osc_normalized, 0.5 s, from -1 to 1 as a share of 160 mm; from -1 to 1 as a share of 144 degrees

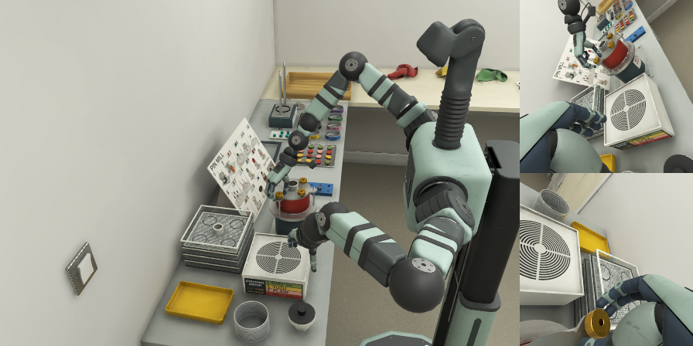R 524 -164 212, -1 -1 -100, 72 70 -1, 35, tips 12 15 104, 20 63 105, 5 63 105, -8 34 55. L 386 201 294, 0 0 -100, -50 87 0, 81, tips 13 11 103, 18 -89 104, 3 -90 105, -11 -90 102. Base. Camera 290 1048 1118, 20 -81 -55, -98 -20 -5

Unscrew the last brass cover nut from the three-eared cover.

[-0.007, -0.014, 0.001, -0.004, 0.001, -0.389, 0.12, 0.000, 0.000, 0.000, 0.000, 0.000, 0.000, 0.000, 0.000, 0.000, 0.000, 0.000, 0.000, 0.000, 0.002, 0.000, 0.000, 0.000, 0.000, -1.00, 0.000, 0.000, 0.000, 0.000, 0.000, 0.000, 0.000, 0.000, 0.000, 0.000, 0.000, 0.000, 0.000, 0.000, 0.000]
